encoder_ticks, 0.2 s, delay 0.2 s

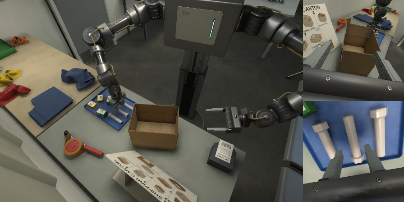R joints 73 46 -112 93 -57 -13 56, 458 -361 76, -1 0 -100, -98 19 1, 45. L joints 83 61 -123 109 12 24 -114, 501 192 321, 25 -93 -26, -97 -26 0, 90. Torso joints 901. Base. Camera 945 132 941, -56 -29 -78, -41 91 -4
2877,2570,777,3109,1404,1897,2689,45,2998,2738,649,3292,2184,2317,748,90,901,0,0,2048

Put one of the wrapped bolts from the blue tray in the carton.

2811,2532,757,3013,1484,1898,2638,45,2999,2739,649,3294,2184,2317,748,90,900,0,0,2048
